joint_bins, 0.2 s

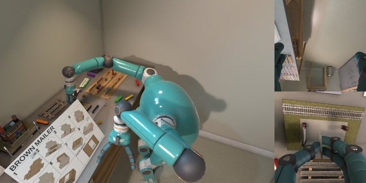R joints 119 50 -76 70 -78 90 153, 616 -115 88, 2 10 -99, 27 96 10, 0, tips 0 -6 145, 12 7 146, -12 7 146. L joints 57 129 3 138 -64 104 -145, 299 382 207, 12 47 -88, -96 27 1, 126, tips 0 75 145, 12 -74 147, -12 -74 147. Torso joints 388. Base. Camera 273 717 866, -9 -77 -63, -100 6 6

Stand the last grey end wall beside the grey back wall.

133 104 125 103 124 127 146 1 128 128 128 128 128 128 128 128 128 128 128 128 128 128 128 128 255 128 128 128 128 128 128 128 128 128 128 128 128 128
